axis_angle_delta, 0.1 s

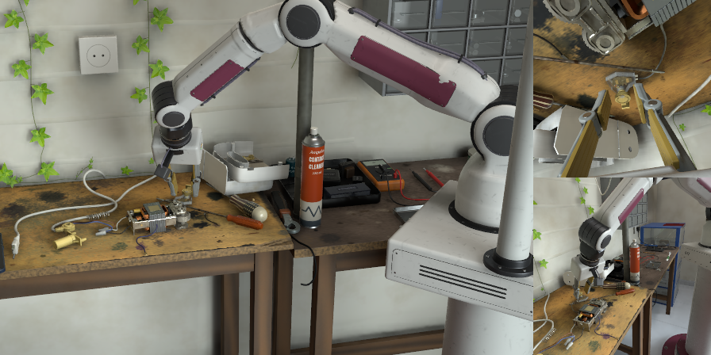R 701 22 37, 22 -45 -87, 90 44 0, 35. Camera -355 1478 845, 46 -79 -40, -86 -51 2

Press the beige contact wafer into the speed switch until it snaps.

position: 0.0 0.0 0.0; rotation: -0.94 -0.34 0.00 1.1
